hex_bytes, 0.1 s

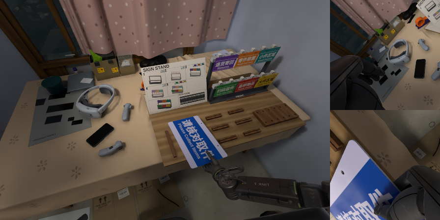R 206 701 314, -32 1 95, 11 99 2, 0, tips 14 36 103, 17 45 106, 5 43 103, -11 40 102, -22 39 91. L -411 239 81, 0 100 0, 14 0 -99, 81, tips 13 10 103, 18 -89 104, 3 -90 105, -11 -90 102, -24 -88 86. Base. Head -8 50. Camera 821, 0 77 64, 100 0 0

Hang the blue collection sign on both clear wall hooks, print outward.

8CD7327EF8487DD76CFFF800800800800800800800800800800800800800800800800800800800800800000800800800800800800800800800800800800800800800800800800800800
